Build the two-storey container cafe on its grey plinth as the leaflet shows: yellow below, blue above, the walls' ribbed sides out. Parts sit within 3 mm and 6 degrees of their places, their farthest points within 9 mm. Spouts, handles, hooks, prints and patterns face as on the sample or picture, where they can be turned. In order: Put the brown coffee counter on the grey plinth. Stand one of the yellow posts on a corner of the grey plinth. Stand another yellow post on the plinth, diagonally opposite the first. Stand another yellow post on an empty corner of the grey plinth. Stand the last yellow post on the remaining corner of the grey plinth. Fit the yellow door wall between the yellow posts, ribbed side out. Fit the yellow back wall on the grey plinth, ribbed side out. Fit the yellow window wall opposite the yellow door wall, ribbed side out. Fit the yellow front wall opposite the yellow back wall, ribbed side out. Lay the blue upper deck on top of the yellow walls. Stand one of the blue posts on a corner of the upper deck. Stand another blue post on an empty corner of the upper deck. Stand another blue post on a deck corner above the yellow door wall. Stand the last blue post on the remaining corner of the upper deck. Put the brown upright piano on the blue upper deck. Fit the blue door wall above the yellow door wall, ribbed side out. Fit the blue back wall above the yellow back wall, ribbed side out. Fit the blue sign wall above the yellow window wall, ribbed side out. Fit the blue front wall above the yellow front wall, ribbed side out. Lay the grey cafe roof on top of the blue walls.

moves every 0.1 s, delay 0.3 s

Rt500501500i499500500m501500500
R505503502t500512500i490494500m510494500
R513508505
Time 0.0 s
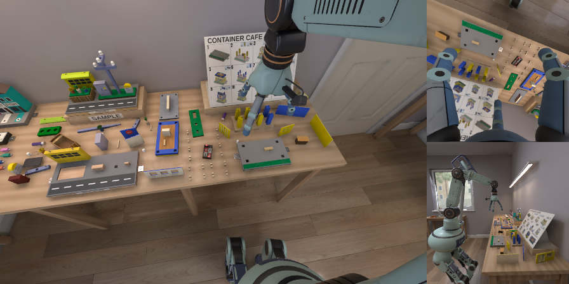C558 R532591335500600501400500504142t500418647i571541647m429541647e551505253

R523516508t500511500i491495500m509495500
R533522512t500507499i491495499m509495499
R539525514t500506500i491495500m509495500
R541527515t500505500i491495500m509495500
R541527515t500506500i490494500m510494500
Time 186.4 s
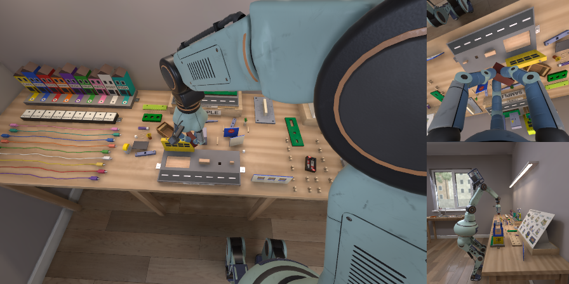C558 R490619331498600501446498584011t500488645i513507646m486505646e536513269

R553497497500522499500
R553497497500522500500
R554497497500522500500
R554496497500522499500
R553497497500522499500
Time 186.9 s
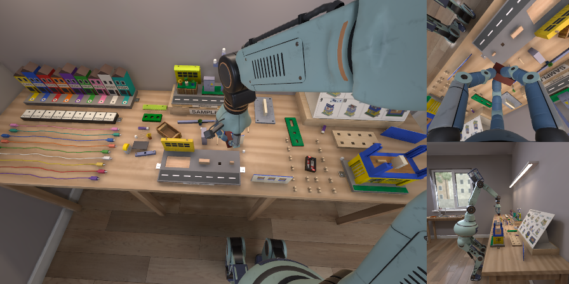C558 R522617329498600502488498599011t500488645i513506646m486505646e547508260

R554497497500522499500
R554497498500522499500m514497493
R553497498500522499500
R553497498500522499500
R553497497500522499500
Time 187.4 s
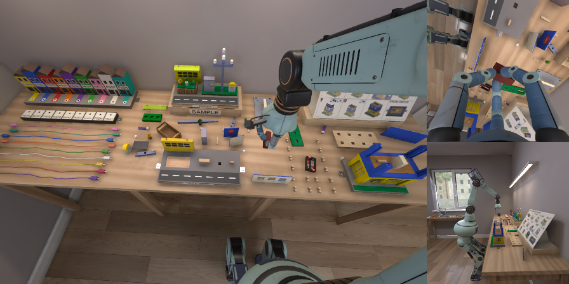C558 R552615327499600503530498595011t500488645i513506646m486505646e553505253

R553497498500522499500t500503499
R554497498500522499500
R554497498500522499500
R554497498500522499500m515498493
R554497498500522499500t500504498
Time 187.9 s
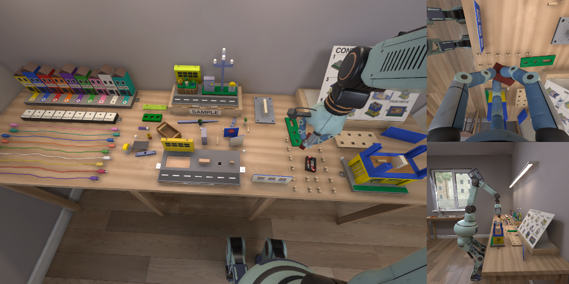C558 R578614326500600503563498577012t500488645i513506646m486505646e556506253

R554497498500522499500
R554498498499522499500
R555498498499522498500
R554497498500522498500
R553498498501522499500i486495492
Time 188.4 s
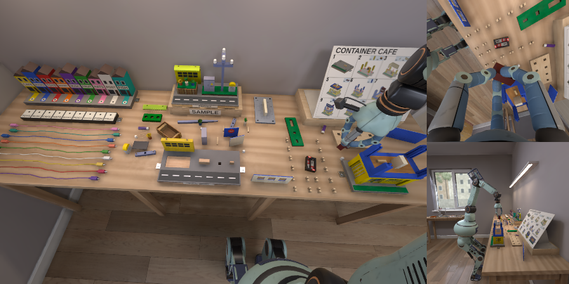C558 R611612324501600502591498540011t500488645i513506646m486506646e564508260

R553501497500522499500
R551507498500520499500
R541521498500517499500t500503499
R531534498500513499500
R516534499500507499500
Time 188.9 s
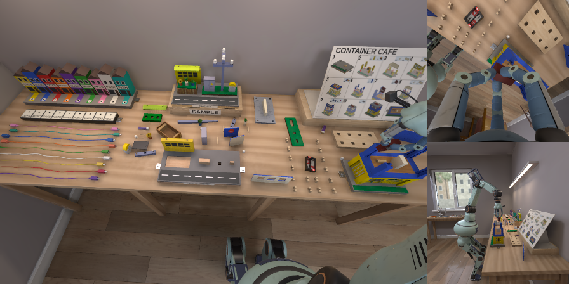C558 R637612322503600501600497505011t500488645i513506646m486506646e577514267

R505525500
R500513500
hold
Rm515497493
hold
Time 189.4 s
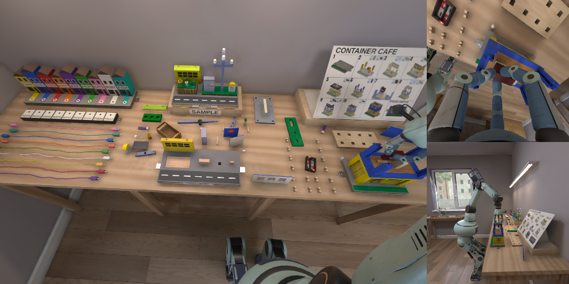C558 R646626322504600501600497492012t500488645i513506646m486506646e586521273

R499500500i485496493
R498504500
R498507500
R499506500
R499504500
R500504500
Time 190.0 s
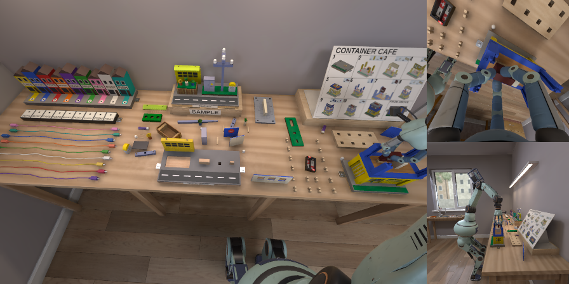C558 R645628322504600501600496492012t500488645i513506646m486506646e586521273

R500504500
R500504500
R500504500
Ri485496492
R500501500
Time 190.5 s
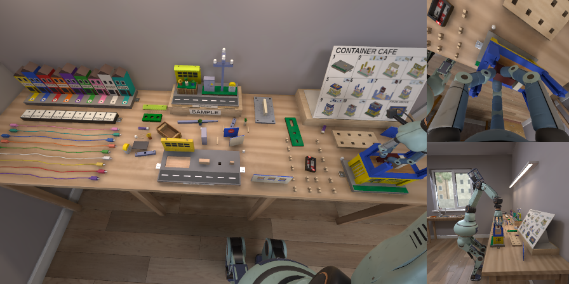C558 R645630322504600501600496492012t500488645i513506646m486506646e587521274

hold
Rm515496493
hold
R500502500
R500504500500499500500
R500505500
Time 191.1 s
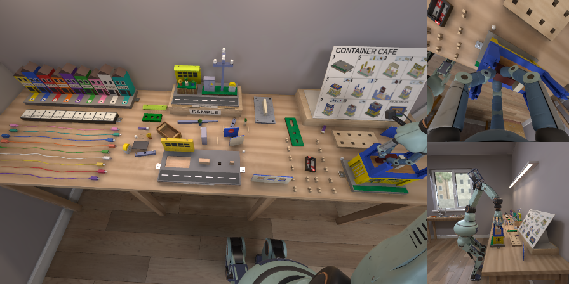C558 R645631322504600501600496493011t500488645i513506646m486506646e587522274

R500504500
hold
R500503500
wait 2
R500504499
R500505499
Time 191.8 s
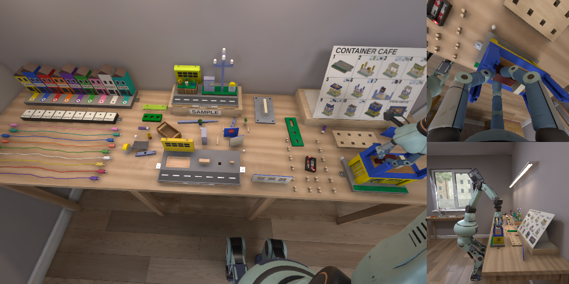C558 R645633322504600501600496493011t500488645i513506645m486506646e587522274

R500505500t500502499
R500505500i485497493
hold
hold
hold
Rt500501499i492499497m508499497
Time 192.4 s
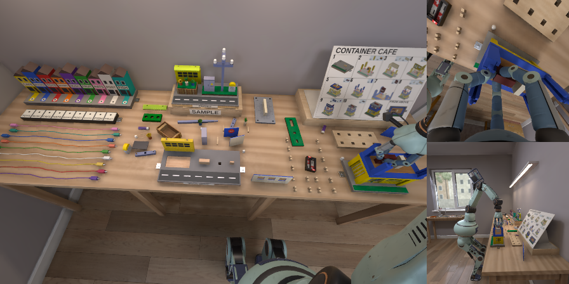C558 R645634322504600501600496493012t500487645i514505645m486505645e588523275

Rt500499500i499500500m501500500
Rt500498500i502501500m498501500
Rt500496500i503502500m496502500
Rt500493500i504504500m494504501
Rt500493501i505506501m494506502
Ri503505501m493508503
Ri501503501m494508503
Rm494508503
Rm495507503
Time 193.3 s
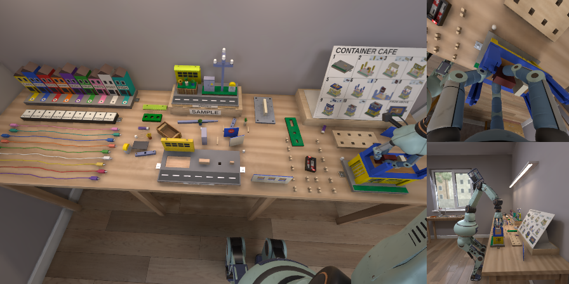C558 R645634322504600501600496493025t500479646i519510646m482507645e588523275

Rt500499500m496507503
hold
hold
Rm499503502
hold
hold
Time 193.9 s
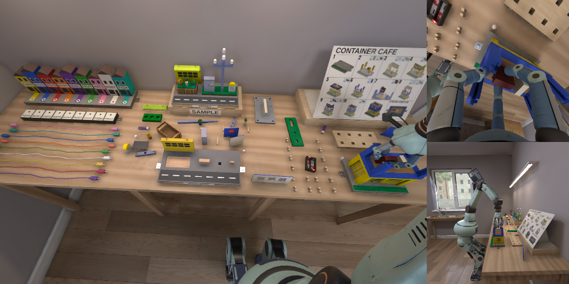C558 R645634322504600501600496493030t500478646i519511646m479513647e588523275

R501492500m500502501
R500479501501499501500
R494465502501497501500m502498499
R485458504500493500500m502496498
R471466508500486500500
R458480512500481500500m502498499
R452494514499478501500m501499500
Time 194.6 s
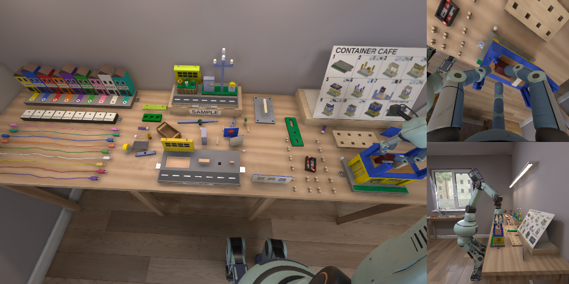C558 R642620323504600502600496498030t500478646i519511646m479513647e582518270

R449503515499477501500
R450507515500477501500
R450507515500477501500
R449507515500476501500
R450507515500477501500
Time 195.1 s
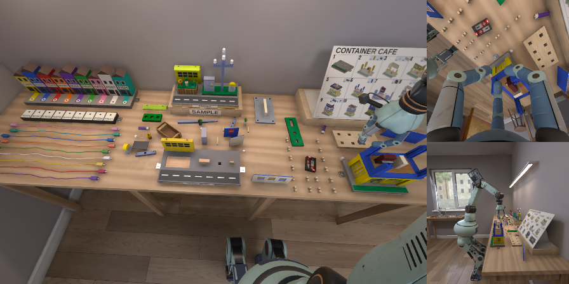C558 R614617331502600502590497543028t500478646i519511646m481511647e570513267

R450507515500477501500
R450506514500477501500
R449506514500477501500
R450507515500477501500
R449508515500476501500
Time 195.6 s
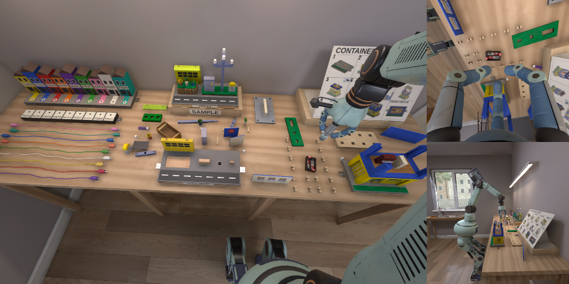C558 R586621339501600502563497577028t500478646i519511646m481511647e562512268

R450507515500477501500
R450507515500477501500
R450507515500477500500
R450507515500477500500
R449507515500477501500
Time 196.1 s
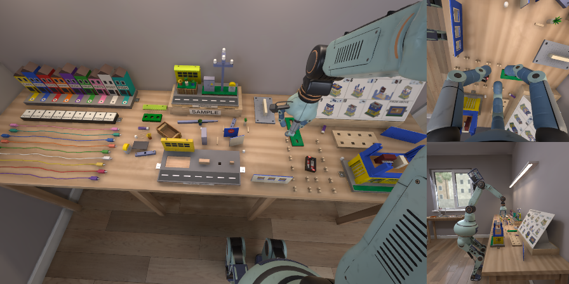C558 R560624347500600502528498596028t500478646i519511646m481511647e555514273

R450511514499477501500
R453516514499478501500
R462527512500482501500
R473536508501488500500
R486534504501494500500
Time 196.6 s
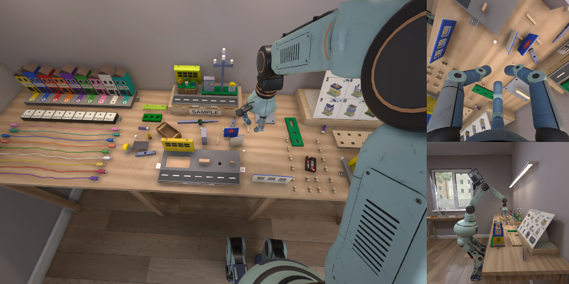C558 R533630355500600500485500599028t500478646i519511646m481511647e546520283

R495525501500498501500
R500514500
hold
hold
hold
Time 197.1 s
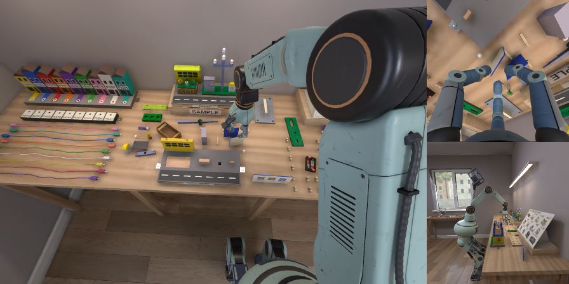C558 R525645357499600500473500596028t500478646i519511646m481511647e542528291

R500509500t500501500i498498499m503499499
R500517500t500505498i494496497m507496497
R500517500t500501499i498499499m502499499
R500512500t500504499i495497498m505497498
R500510500t500499501i501501501m499500501
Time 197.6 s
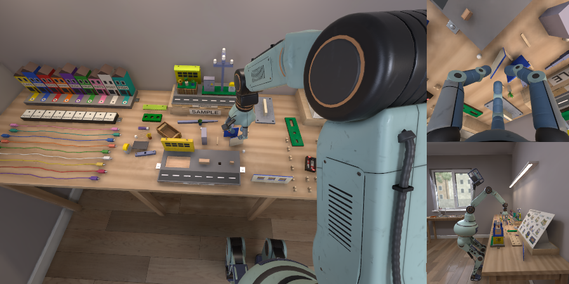C558 R526649357499600500473499596024t500479646i517510646m483510646e542529293

R500508500t500503500i496498499m504497499
R500505500t500497501i504502502m497502502
R500503500t500502500i498499500m502499500
Rt500498501i503502502m496502502
Ri502501501
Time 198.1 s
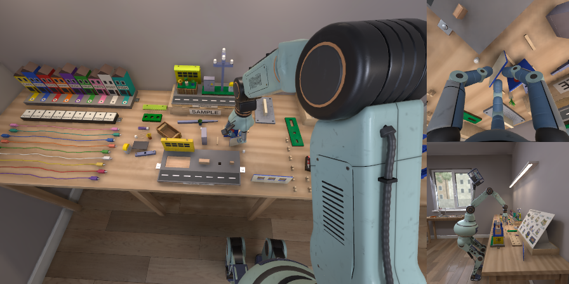C558 R526654357499600500473499596019t500481646i515509645m486508645e541532295

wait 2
Rt500505500i496498500m504498500
Ri496498500
Rm505497500
Rt500505500i496498500m505497500
Rt500504500i496498500m505497500
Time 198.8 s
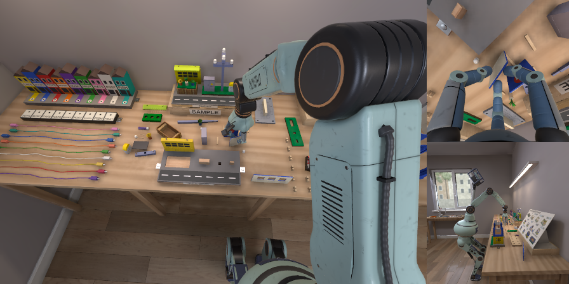C558 R526654357499600500473499596020t500482647i516509646m484509647e541532295

Rt500505500i496498500m505497500
Rt500505500i496497500m505497500
Rt500499500i496497500m501500499
Rt500499500i496497500
Rt500499499i495496499
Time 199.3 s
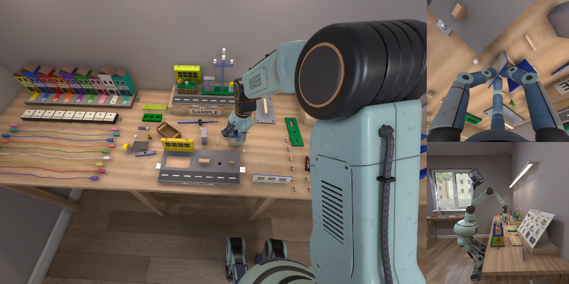C558 R526654357499600500473499596007t500488647i510507647m491506647e541532295

Rt500504499i497498498m503497499
Rt500508497i494496496m508495497
Rt500512495i490494493m512492494
Rt500511494i489492492m512492492
Rt500511494
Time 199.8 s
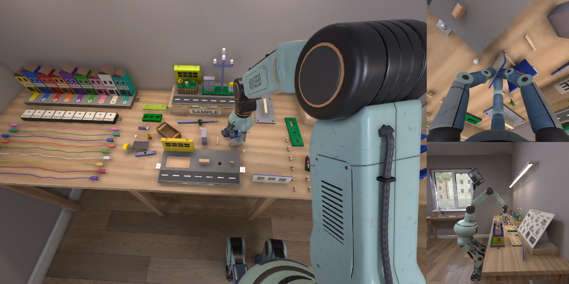C558 R526654357499600500473499596003t500488647i506505647m493505646e541532295

hold
Ri489493493m511492493
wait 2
R500492500
R500482500
R500470499
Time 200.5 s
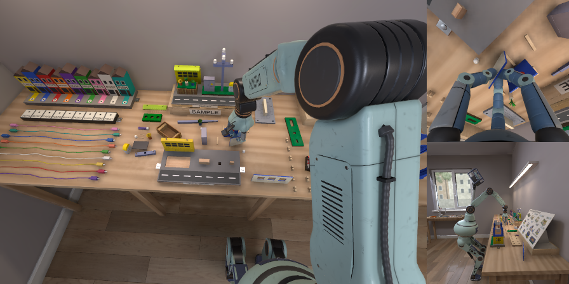C558 R526654357499600500473499596001t500489647i506504646m494504646e541532295

R500459499
R502451499500499500500
R505449499500498500500
R516453495499495500500
R528459491499491499500
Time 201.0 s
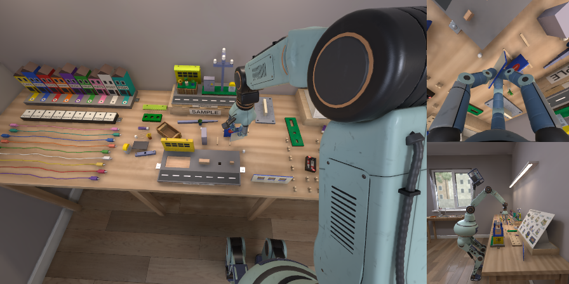C558 R526636357499600501473499596001t500489647i506504646m494504646e543524287

R538471488499488499500
R546482485499486500500
R550490484499484500500
R551493484500484499500
R551494484500484499500
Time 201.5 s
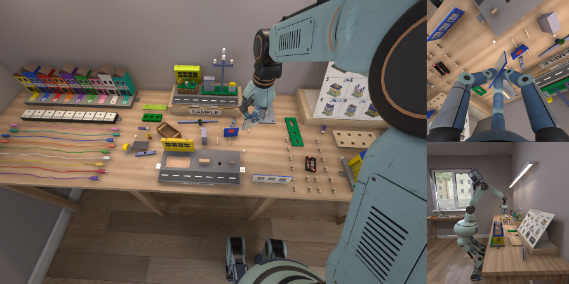C558 R540617352500600500459500591001t500489647i506504646m494504646e550514274

R551494484499484499500
R551494484499483499500
R551494484500483499500
R551494483500484499500
R552493483499484499500
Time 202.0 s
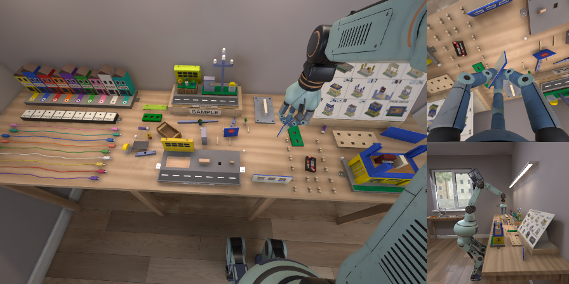C558 R571613342500600499430500572001t500489647i506504646m494504646e557511267

R550494484499484499500
R551494484500483499500
R551494484500483498500
R551494484499484498500
R552494484499484499500
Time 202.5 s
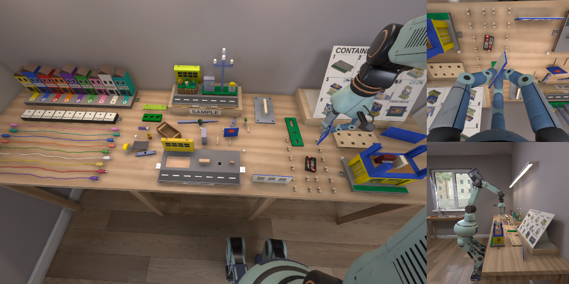C558 R599609333500600500412501547001t500489647i506504646m494504646e563510263

R551494484500484499500
R550494484500484498500
R548494484500484498500
R535501489500488499500
R520508494500494499500
